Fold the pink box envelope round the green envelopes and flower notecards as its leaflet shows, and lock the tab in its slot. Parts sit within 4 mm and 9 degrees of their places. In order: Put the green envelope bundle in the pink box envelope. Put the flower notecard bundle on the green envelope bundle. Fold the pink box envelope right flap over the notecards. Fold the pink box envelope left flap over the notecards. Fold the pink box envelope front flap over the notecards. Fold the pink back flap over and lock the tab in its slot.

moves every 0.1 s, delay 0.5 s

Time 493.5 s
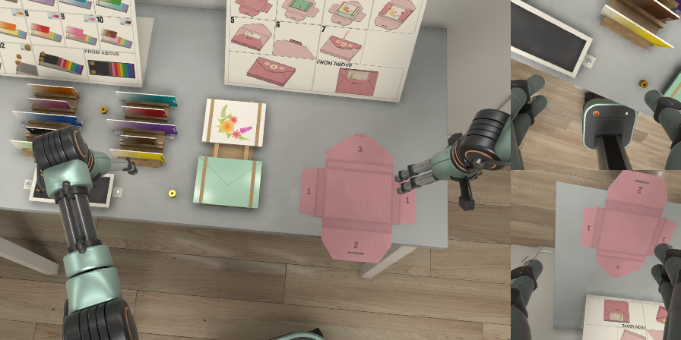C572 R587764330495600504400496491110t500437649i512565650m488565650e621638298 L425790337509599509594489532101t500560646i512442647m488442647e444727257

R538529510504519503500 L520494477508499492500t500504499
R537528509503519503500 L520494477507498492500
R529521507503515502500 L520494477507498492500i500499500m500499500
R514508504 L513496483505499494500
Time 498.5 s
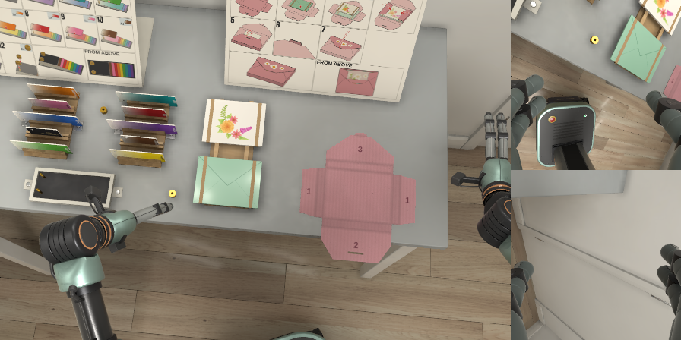C572 R622789354523557579494420560125t500428646i512571647m488571647e633724239 L445784315531589534586459531101t500560646i512442647m488442647e450747221

R448507484485508509500
R445504484485506510500
R444500484485504510500
R443496485485502510500
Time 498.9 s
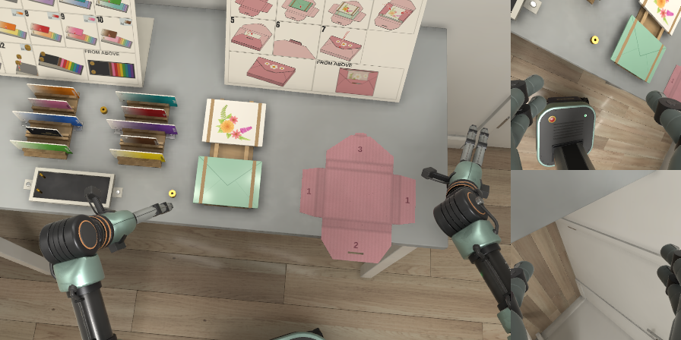C572 R611797349537570562516430569125t500428646i512571647m488571647e616738239 L445784315531589534586459531101t500560646i512442647m488442647e450747221

R445493485486500510500
R448490486487499510500
R450487486488498510500
R455486487489498509500
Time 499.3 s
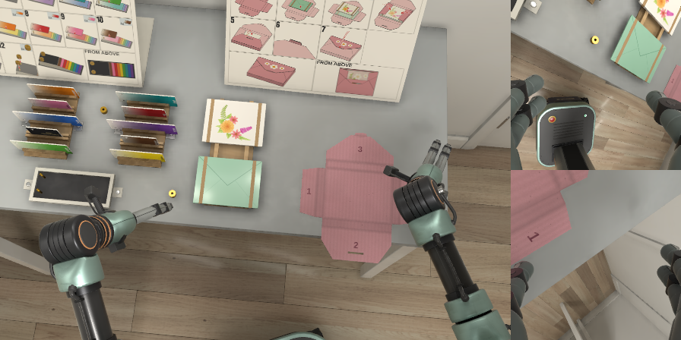C572 R590801342533585541534448579125t500428646i512571647m488571647e597746243 L445784315531589534586459531101t500560646i512442647m488442647e450747221

R458485488490497509500
R464486489491497507500
R468486490493496506500
R473487491494497506500
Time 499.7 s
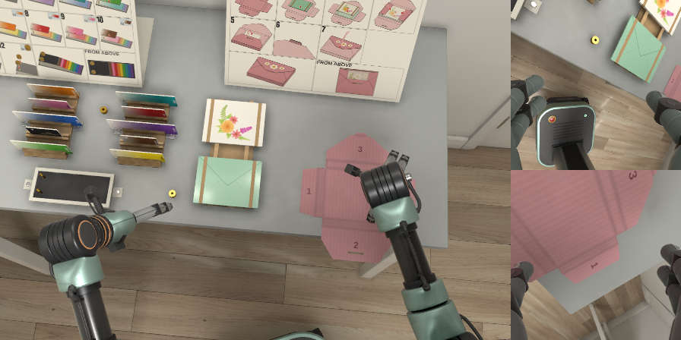C572 R567799336521595523540471587125t500428646i512571647m488571647e579749247 L445784315531589534586458531101t500560646i512442647m488442647e450747221

R479489492495497505500
R485491494496498503500
R490493496497499502500
R495496497
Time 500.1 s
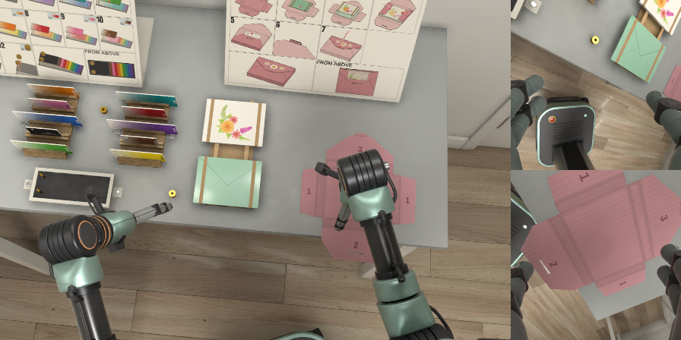C572 R549794331509599510539488591125t500428646i512571647m488571647e568748250 L445784315531589534586458531101t500560646i512442647m488442647e450747221

R499499498500500501500
hold
hold
hold
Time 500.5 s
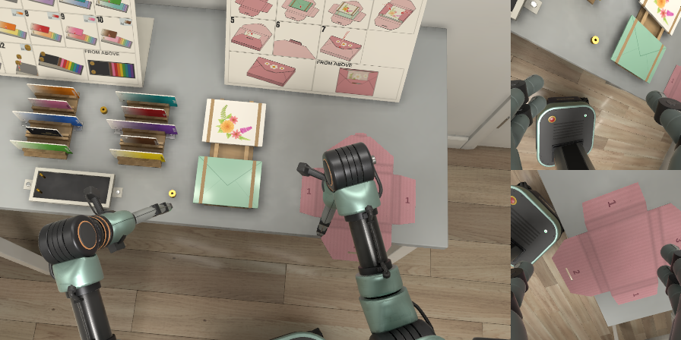C572 R539789328502600503536497593125t500428646i512571647m488571647e561747251 L445784315531589534586458531101t500560646i512442647m488442647e450747220

hold
hold
hold
R501498499
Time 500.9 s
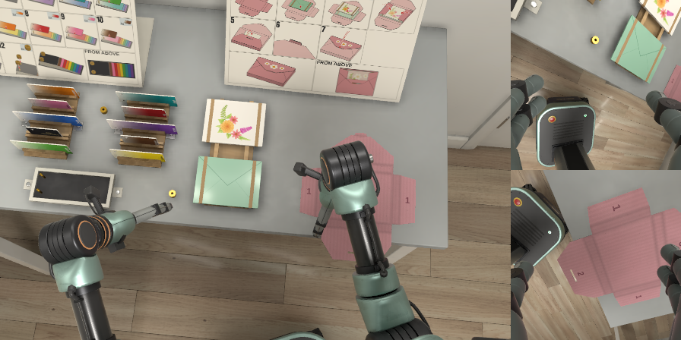C572 R538789327501600502535498593125t500428646i512571647m488571647e560747251 L445784315531589534586458531101t500560646i512442647m488442647e450747220

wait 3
R500506499 L505502503500500497500
R500513498 L511506507500500494500
R500523498 L518511512500500490500
R499528499500499500500 L522514515500500488500
R499526499 L520512514500499489500
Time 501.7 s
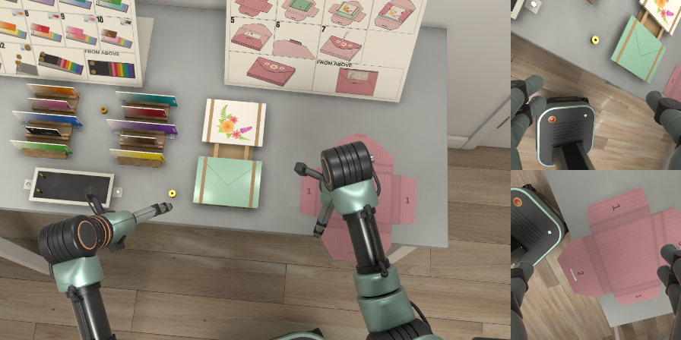C572 R538788327501600502536498593125t500428646i512571647m488571647e560747251 L445784315531589534586458531101t500560646i512442647m488442647e450747220

R500518499 L514508510500499492500
R500509498 L508504504
hold
R500499499
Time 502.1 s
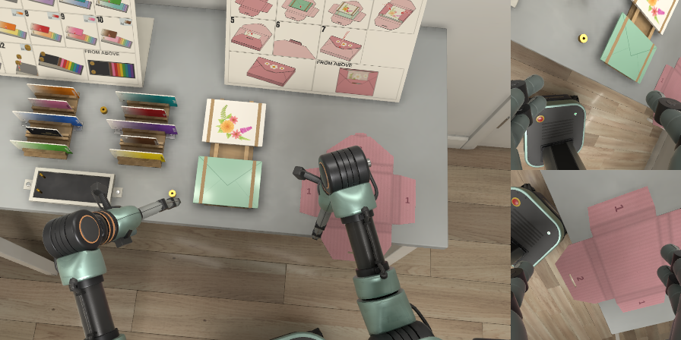C572 R538795327501600501535498594125t500428646i512571647m488571647e561747251 L450787319540585534581450531101t500560646i512442647m488442647e451746223

hold
hold
hold
hold
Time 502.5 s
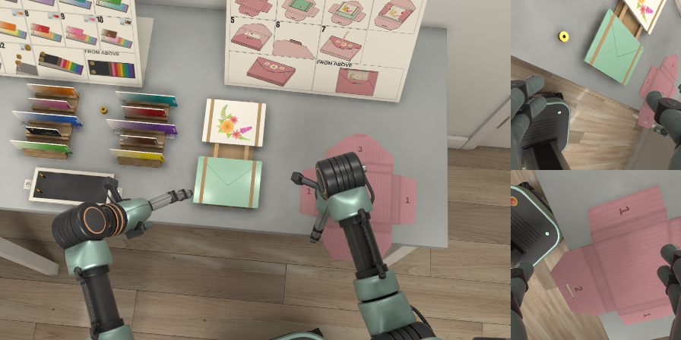C572 R538802327501600501535499594125t500428646i512571647m488571647e562747250 L455791323548581534576443532101t500560646i512442647m488442647e452745227

L501499500
hold
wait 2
B503502505
B513506518
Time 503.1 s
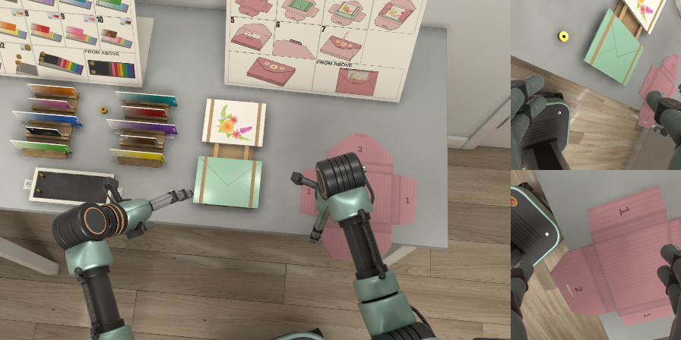C572 R538802327501600501535498594125t500428646i512571647m488571647e562747250 L455791323547581534576443532101t500560646i512442647m488442647e452745227

L499500499 B527512537
L496502501500500499500 B540519553
B546523562
B546523562
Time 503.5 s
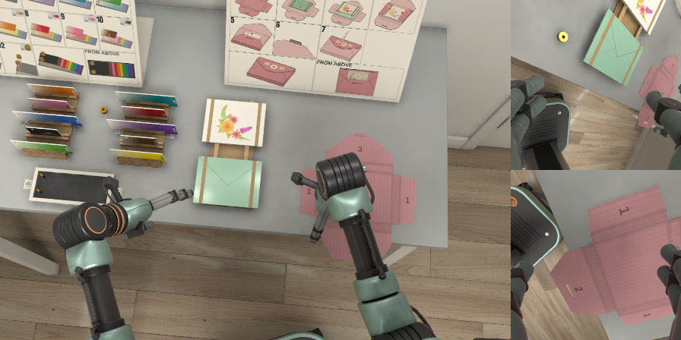C572 R538802327501600501535498594125t500428646i512571647m488571647e562747250 L455791323547581534576443532101t500560646i512442647m488442647e452745227

B541520556
B530514542
B515507523
R507497496500500501500
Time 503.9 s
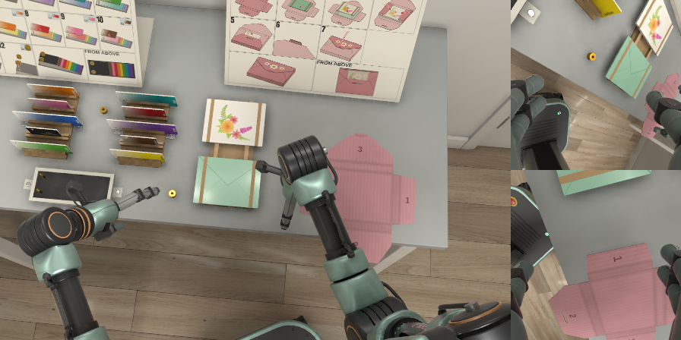C572 R516802337500600502524498597125t500428646i512571647m488571647e550747261 L434790323543581539572443540101t500560645i512442647m488442647e443745228

L506496499
hold
hold
hold
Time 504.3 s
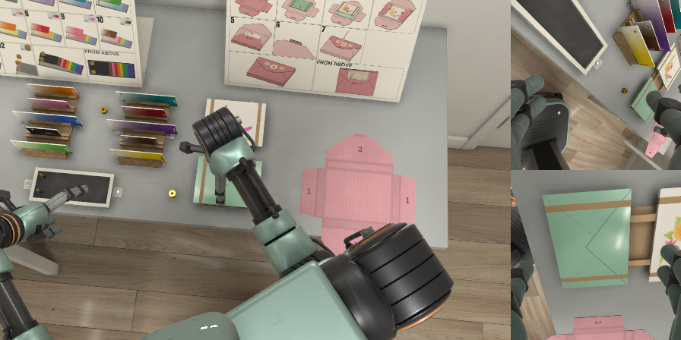C572 R483802347501600501510498600125t500428646i512571647m488571647e528747277 L404792322538581545564442550101t500560646i512442647m488442647e427745228

hold
hold
hold
hold
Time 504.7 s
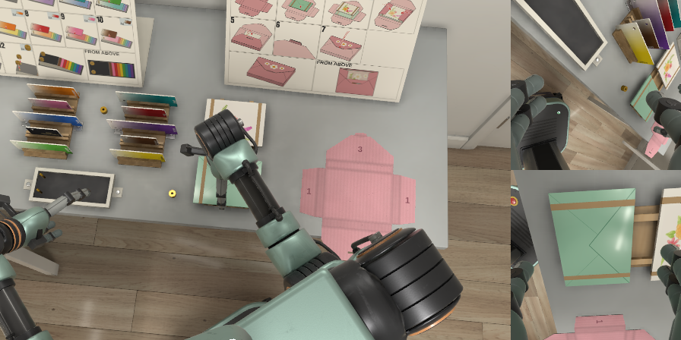C572 R485802346500600501509499600125t500428646i512571647m488571647e527747278 L406790321537581545565442550101t500560646i512442647m488442647e427745227

hold
R501504499
R501510499
R504519498
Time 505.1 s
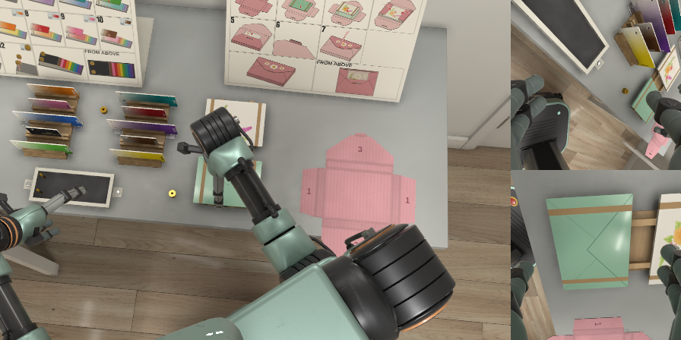C572 R483802346500600501509499600125t500428646i512571647m488571647e527747279 L405791321538581545565442550101t500560646i512442647m488442647e426745228

R505525497
R505526497
R504522498
R502518498
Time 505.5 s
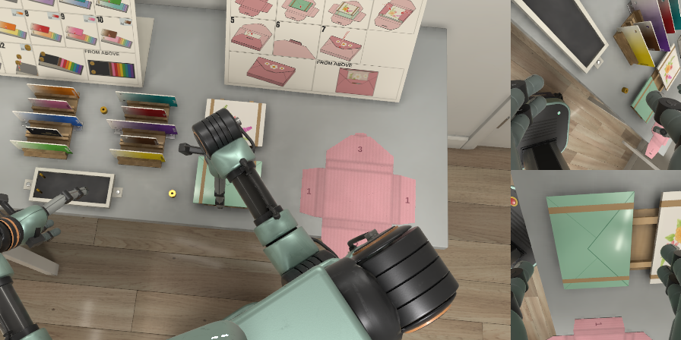C572 R484803346500600501509499600125t500428646i512571647m488571647e527747278 L405791321537581545565442550101t500560646i512442647m488442647e427745228

R501514499
R500509499
R500505499
R500502499
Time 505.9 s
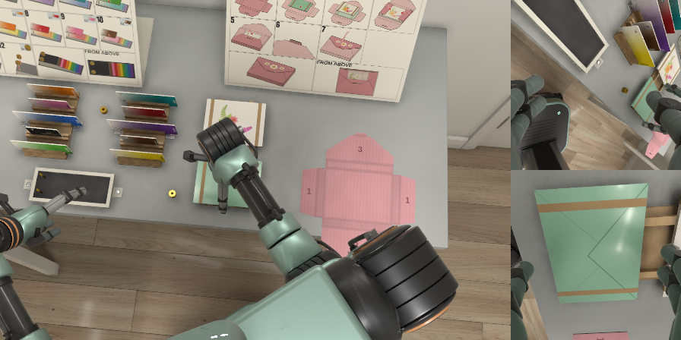C572 R485813345500600501509499600125t500428646i512571647m488571647e529748278 L405791321537581545565442550101t500560646i512442647m488442647e427745228

hold
hold
Rt500508500i500491500m500491500
Rt500512500i500488500m500488500
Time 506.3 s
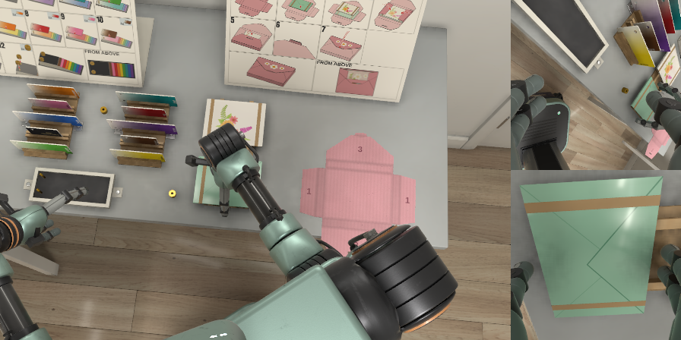C572 R486818345500600501509499600125t500428646i512571647m488571647e529748279 L405791321537581545565442550101t500560646i512442647m488442647e427745228

Rt500511500i500490500m500490500
Rt500501500i500500501m500500501
Rt500501501i500500501m500500501
Rt500503501i500497501m500497501
hold
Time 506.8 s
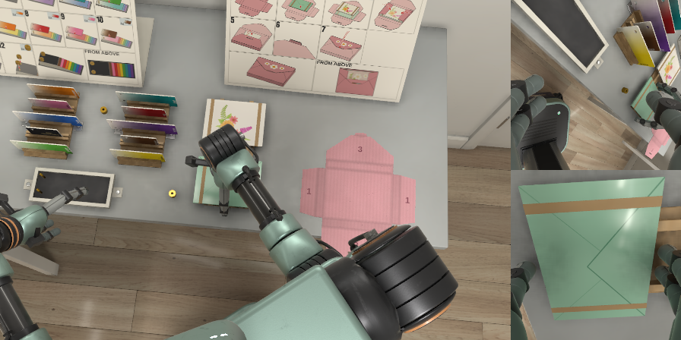C572 R485819345500600501509499600115t500433646i512565647m488565647e529748279 L405791321537581545565442550101t500560646i512442647m488442647e427745228

Rt500504500
Ri500497500m500497500
hold
Rt500504501m500496500
hold
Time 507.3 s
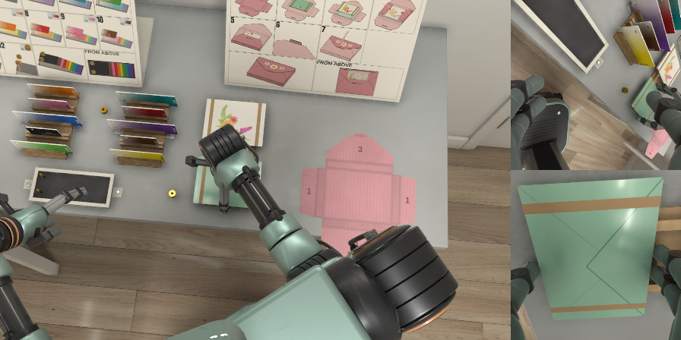C572 R485819345500600501509499600108t500436646i512562647m488562647e529748279 L405791321537581545565442550101t500560646i512442647m488442647e427745228

hold
R501497499
R501494500
R501489500
R501484500
R505482498
R511481498
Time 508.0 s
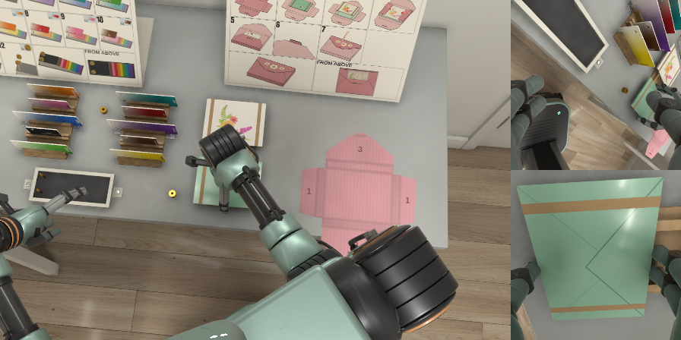C572 R485819345500600501509499600108t500436646i512561647m488561647e529748279 L405791321537581545565442550101t500560646i512442647m488442647e427745228

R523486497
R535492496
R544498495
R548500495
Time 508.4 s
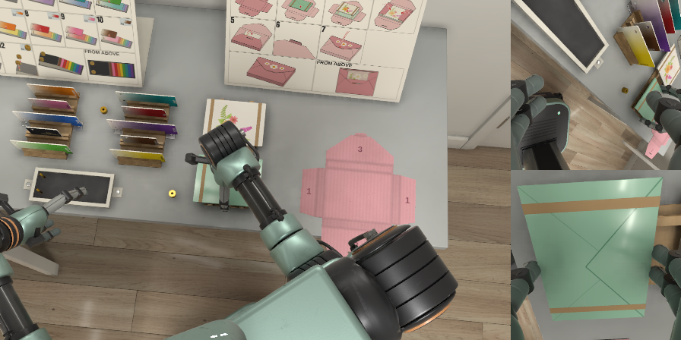C572 R486814345500600501509499600108t500436646i512561647m488561647e529748278 L405791321537581545565442550101t500560646i512442647m488442647e427745228

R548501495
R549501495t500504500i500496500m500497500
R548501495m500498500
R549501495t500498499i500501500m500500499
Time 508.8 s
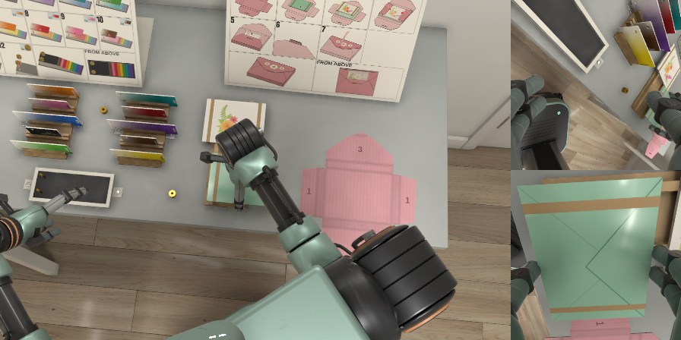C572 R496810344500600501509499600108t500436646i512561647m488561647e537749276 L405791321538581545565442550101t500560646i512442647m488442647e427745228

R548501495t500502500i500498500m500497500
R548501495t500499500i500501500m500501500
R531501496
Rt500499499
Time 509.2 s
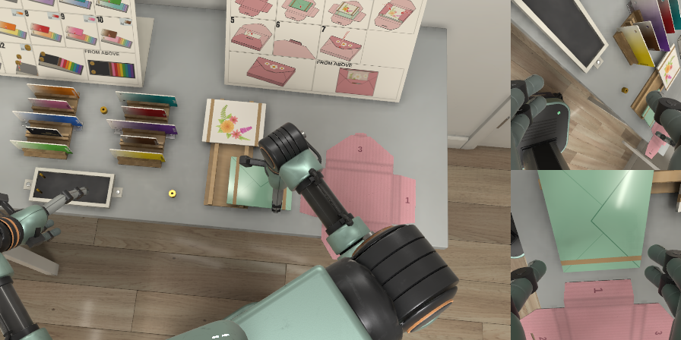C572 R516810342500600501509499600099t500441646i512558647m488557647e558748275 L405791321537581545565442550101t500560646i512442647m488442647e426745228

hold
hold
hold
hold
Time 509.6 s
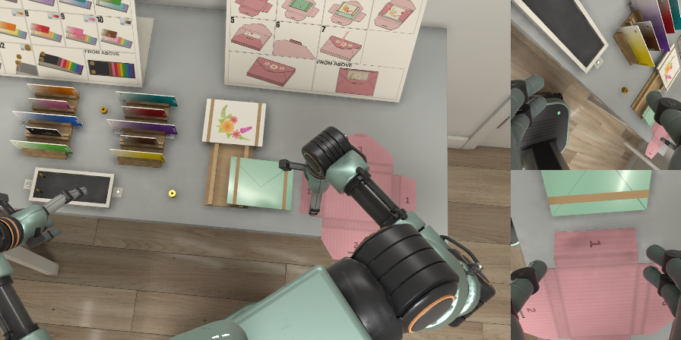C572 R535811341500600501509499600098t500441646i512557647m488557647e581739277 L405791321537581545565442550101t500560646i512442647m488442647e426745228

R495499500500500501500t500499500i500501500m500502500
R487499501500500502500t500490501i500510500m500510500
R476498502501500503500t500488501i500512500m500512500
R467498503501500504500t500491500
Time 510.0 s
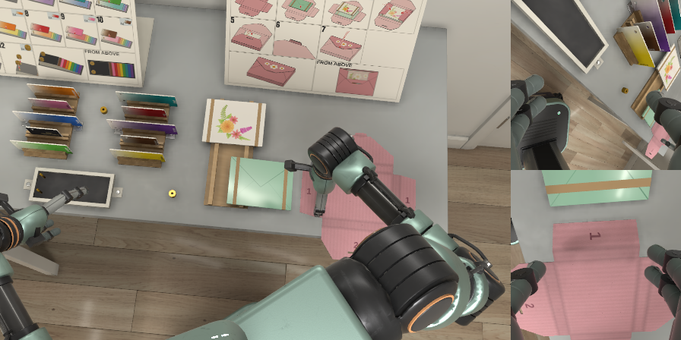C572 R536811340500600501509499600100t500441645i512558647m488557647e584737278 L405791321537581545565442550101t500560646i512442647m488442647e426745228

R461498505501500505500
R459498505500500505500
R460498505501500505500
R464498504501500504500
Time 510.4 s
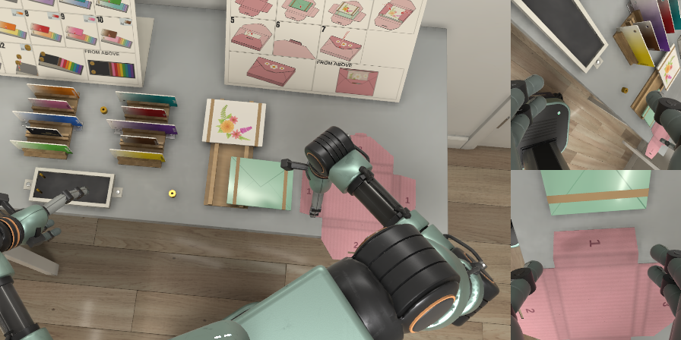C572 R533811341498600501509499600112t500435646i512564647m488564647e582739278 L406791321537581545565442550101t500560646i512442647m488442647e426745228

R472498503501500504500
R481498502
R491498501
hold
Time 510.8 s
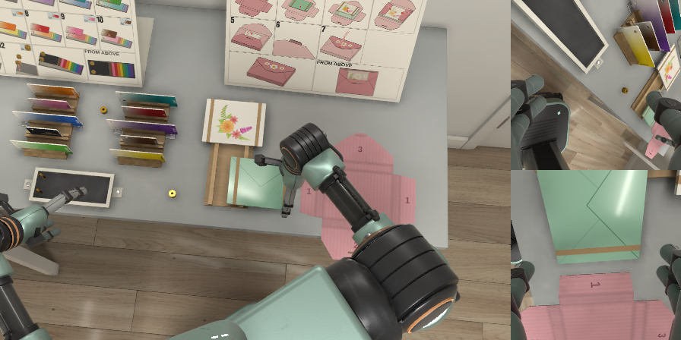C572 R516811343492600502510499600124t500429646i512570647m488570647e569745277 L405791321537581545565442550101t500560646i512442647m488442647e426745228

R500499499
hold
R500500499
R500504499500499500500
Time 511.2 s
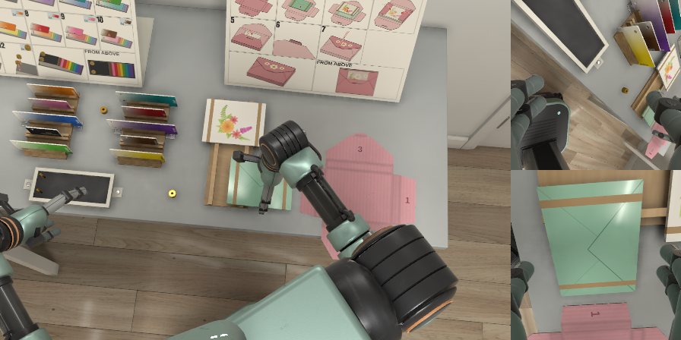C572 R506810345487599503510498600124t500429646i512570647m488570647e558748277 L405791321537581545565442550101t500560646i512442647m488442647e427745228

R499508499
R499513499
R498516499
R499516499
R499513499
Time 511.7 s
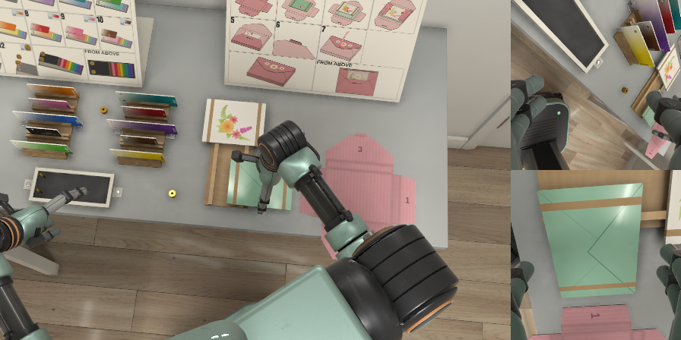C572 R505810345487599503509498600124t500429646i512570647m488570647e557748277 L405791321537581545565442550101t500560646i512442647m488442647e427745228

R499508499
R499505499
hold
hold
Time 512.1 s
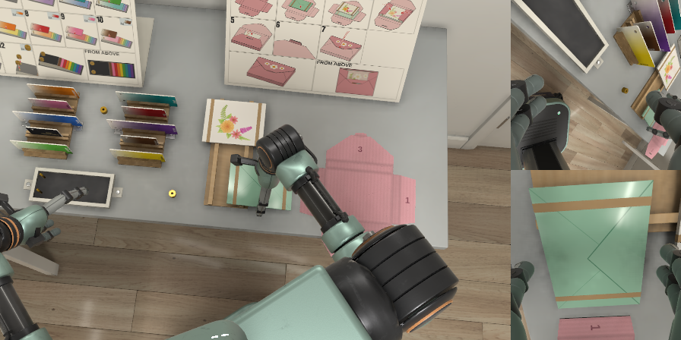C572 R505816345487599503509499600124t500429646i512570647m488570647e555748277 L405791321537581545565442550101t500560646i512442647m488442647e426745228

hold
Rt500509500i500492500m500492500
Rt500512500i500489500m500488500
Rt500509500i500493500m500493500
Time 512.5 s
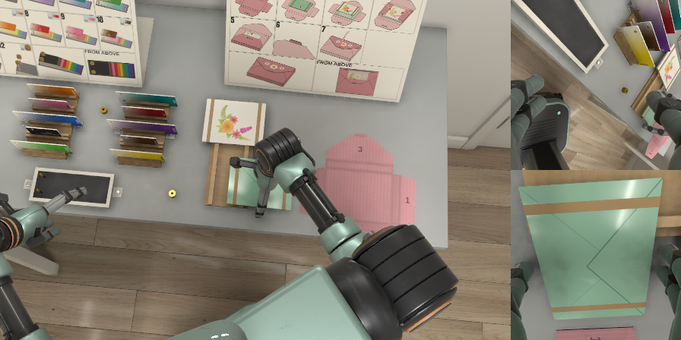C572 R504820345487599503509498600124t500429646i512570647m488570647e553748277 L405791321537581545565442550101t500560646i512442647m488442647e426745228

Rt500501500i500501500m500500501
Rt500501501i500501501m500500501
Rt500503501i500498501m500497501
hold
Ri500497500m500496500
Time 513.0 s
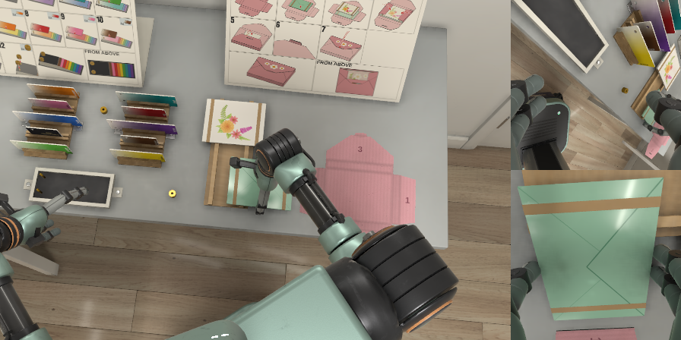C572 R504820345487599503509498600108t500437646i512562647m488562647e553748277 L405791321537581545565442550101t500560646i512442647m488442647e426745228

hold
Rt500503500
Rt500504500
hold
Ri500497500m500496501
R500498500
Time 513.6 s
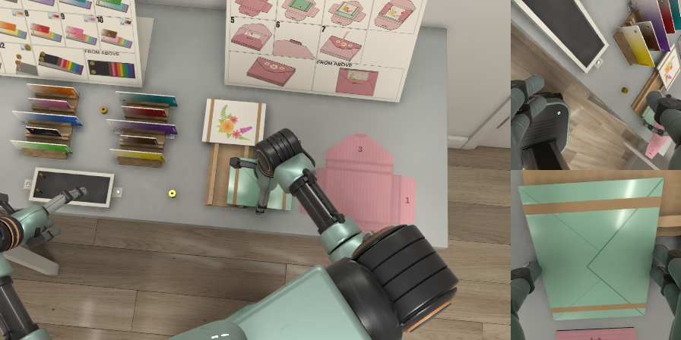C572 R504820345487599503509498600108t500437646i512562647m488562647e553748277 L405791321537581545565442550101t500560646i512442647m488442647e426745228

R500496500
R502493499
R504491498500500499500
R508489498500500496500
R514489498500500493500
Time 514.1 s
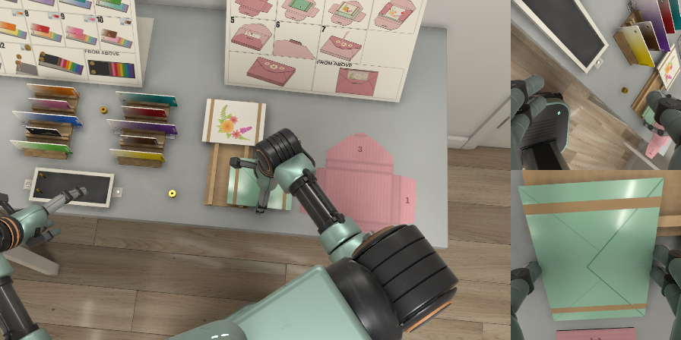C572 R504820345487599503509498600108t500437645i512562647m488562647e553748277 L405791321537581545565442550101t500560646i512442647m488442647e426745228

R522491497499501492500
R529494496499501493500
R536496495499501495500
R540498494
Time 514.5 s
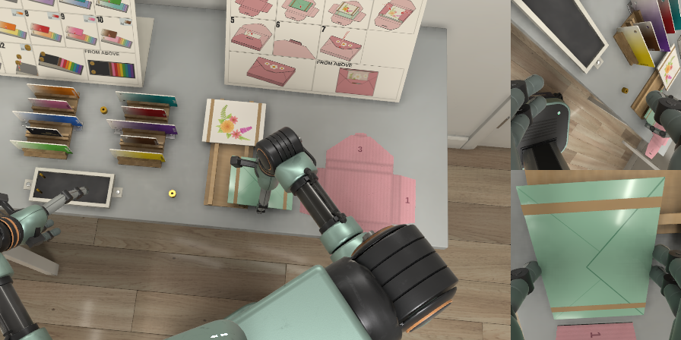C572 R505818345488599503509498600108t500437645i512562647m488562647e554748276 L405791321537581545565442550101t500560646i512442647m488442647e426745228

R542499494500500499500
R544500494
R542500494
R542500494
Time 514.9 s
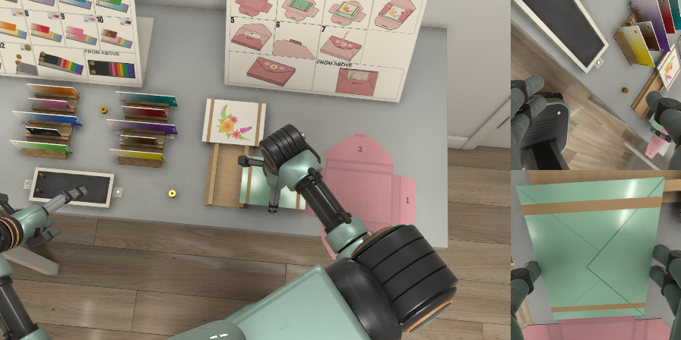C572 R513814344498600502509498600108t500437645i512562647m488562647e558747276 L405791321537581545565442550101t500560646i512442647m488442647e426745228

R543500494
R543500494
R540501494
R535502494
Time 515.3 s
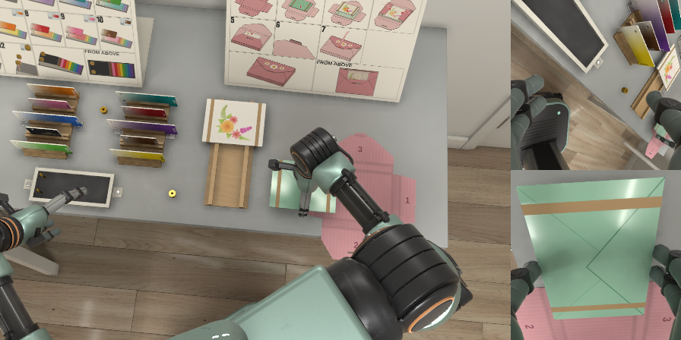C572 R530814342500600502510498600108t500437645i512562647m488562647e575742277 L405791321537581545565442550101t500560646i512442647m488442647e426745228

R526503495
R516504497
R508503498
hold
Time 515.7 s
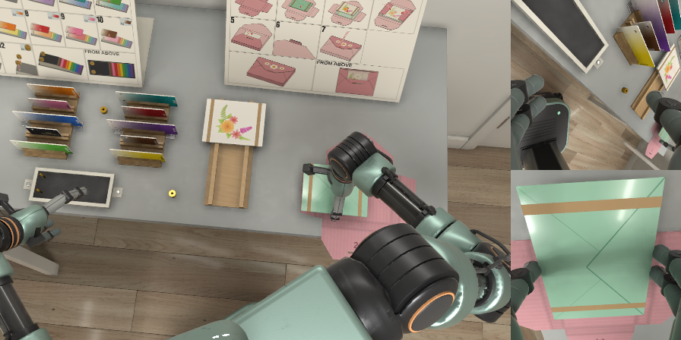C572 R548815340500600502510498600108t500437645i512562647m488562647e594730279 L405791321537581545565442550101t500560646i512442647m488442647e426745228

hold
hold
hold
hold
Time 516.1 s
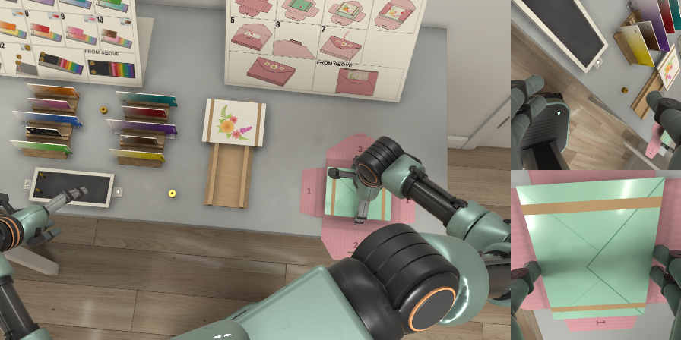C572 R559816338500600501510499600108t500437645i512562647m488562647e602721281 L405791321537581545565442550101t500560646i512442647m488442647e426745228

R499499499
hold
R499498499
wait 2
R500501499
R500504500
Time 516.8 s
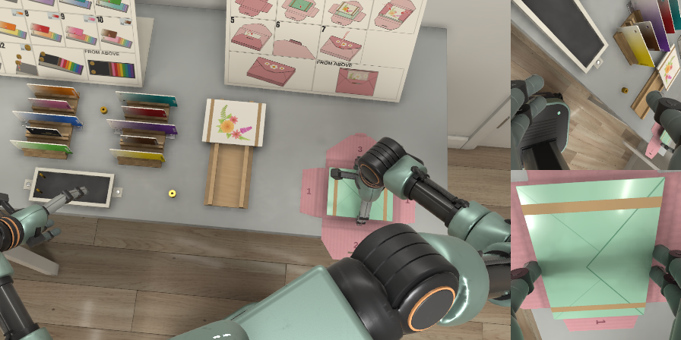C572 R560817338500600501510499600108t500437645i512562647m488562647e602721281 L405791321537581545565442550101t500560646i512442647m488442647e426745228

R499506500
R499507500
R499506500
R500503500m500498500
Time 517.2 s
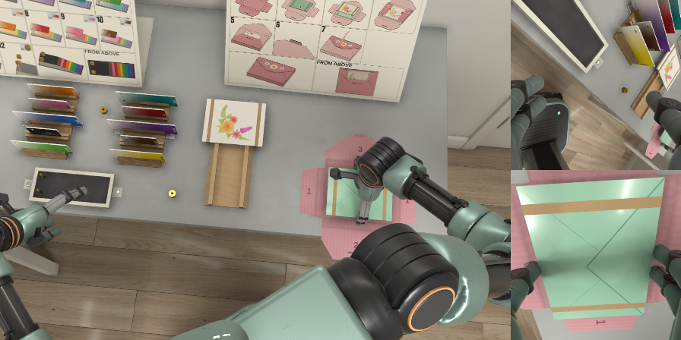C572 R559817338500600501510499600108t500437645i512562647m488562647e602721281 L405791321537581545565442550101t500560646i512442647m488442647e426745228

R500501499t500501500i500499500m500499500
Rt500499500i500501500m500501500
Rt500498500i500502500m500502500
Rt500497500i500504500m500503500
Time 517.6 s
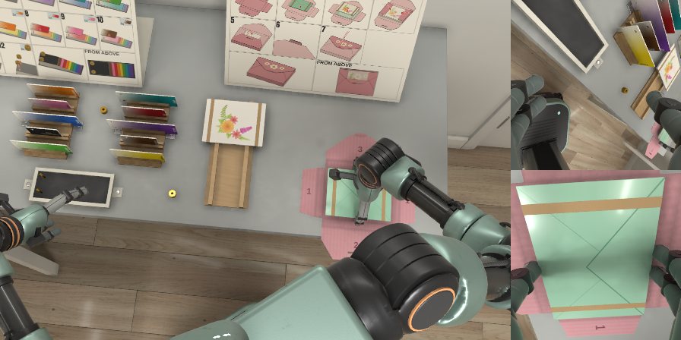C572 R559819338500600501510499600108t500437645i512562647m488562647e600724280 L405791321537581545565442550101t500560646i512442647m488442647e426745228

Rt500496500i500505500m500504500
Rt500495500i500504500m500504500
Rm500503500
Ri500501500
